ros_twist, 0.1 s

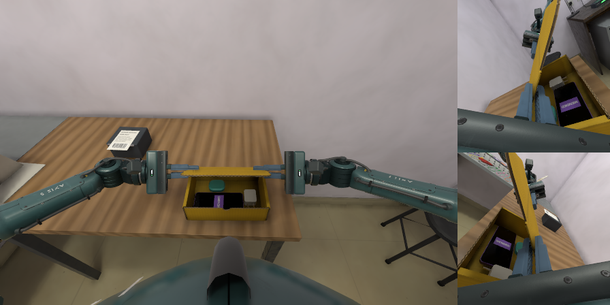R 443 -80 139, 15 98 -15, 69 1 73, 6. L 442 95 141, 15 -98 -14, -68 1 -73, 7. Base. Head 0 44. Camera 111 0 532, 72 0 -69, 0 -100 0

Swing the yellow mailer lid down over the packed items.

right_twist: {linear: {x: -0.036, y: 0.001, z: -0.040}, angular: {x: 0.01, y: -0.39, z: 0.00}}
right_gripper: {position: 0.023}
left_twist: {linear: {x: -0.026, y: 0.001, z: -0.032}, angular: {x: -0.03, y: -0.40, z: 0.00}}
left_gripper: {position: 0.005}
cmd_vel: {linear: {x: 0.000, y: 0.000}, angular: {z: 0.00}}
head: {pan: 0.00, tilt: 0.00}
